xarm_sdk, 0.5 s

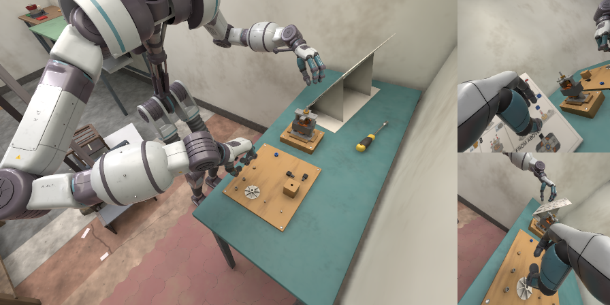R 504 -136 910, 15 10 -98, 7 99 11, 8, tips 24 38 133, 26 79 135, 9 55 93. L 498 394 958, 53 -31 -79, -67 41 -61, 40, tips 21 -28 153, 30 -89 155, 6 -89 154. Base. Camera 802 -479 1524, -48 45 -76, 78 62 -12
right.set_servo_cartesian([503.5, -136.4, 910.3, 173.4, 7.9, 174.8])
right.set_gripper_position(60)
right.move_thumb(24.5, 37.9, 133.1)
right.move_index(26.1, 78.7, 135.5)
right.move_middle(8.7, 54.6, 93.2)
left.set_servo_cartesian([498.2, 393.8, 958.3, -142.0, 0.5, -121.2])
left.set_gripper_position(289)
left.move_thumb(21.5, -27.8, 153.2)
left.move_index(29.6, -88.5, 154.7)
left.move_middle(6.0, -88.8, 154.3)
base.move(0.0, 0.0, 0.0)

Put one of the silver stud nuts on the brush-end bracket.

right.set_servo_cartesian([495.2, -180.9, 843.3, 172.6, -0.3, 175.3])
right.set_gripper_position(61)
right.move_thumb(24.5, 37.7, 133.2)
right.move_index(26.0, 78.6, 135.4)
right.move_middle(8.7, 54.6, 93.3)
left.set_servo_cartesian([498.2, 393.6, 958.2, -142.1, 0.5, -121.1])
left.set_gripper_position(292)
left.move_thumb(21.6, -27.4, 153.3)
left.move_index(29.6, -88.4, 154.3)
left.move_middle(5.5, -88.7, 154.4)
